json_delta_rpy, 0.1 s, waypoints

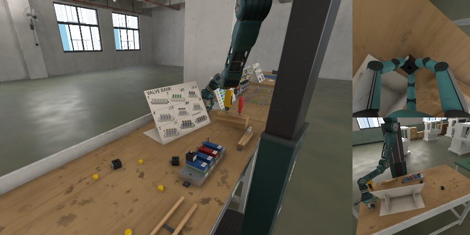R 444 -312 50, 0 -1 -100, -98 -18 0, 32, tips 0 -25 151, 17 10 151, -24 14 152. Base. Camera -230 731 493, 63 -68 -38, -73 -68 1

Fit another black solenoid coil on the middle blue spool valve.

{"arm": {"position": {"x": -27.3, "y": -1.9, "z": 73.5}, "rotation": {"roll": 0.7, "pitch": 0.4, "yaw": -0.6}, "grip": 0.11, "thumb": {"thumb_x": 0.0, "thumb_y": 8.0, "thumb_z": -3.0}, "index": {"index_x": -11.0, "index_y": -6.0, "index_z": -6.0}, "middle": {"middle_x": 14.0, "middle_y": -7.0, "middle_z": -6.0}}, "base": {"forward": 0.2, "left": 0.0, "turn_left": 0.0}}
